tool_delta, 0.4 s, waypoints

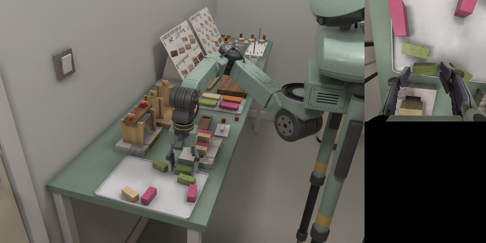R 4 655 866, 0 100 0, -98 0 21, 69. Base. Camera 694, 0 49 87, 100 0 0

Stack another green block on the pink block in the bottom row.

R500500509500500500500 B500500500
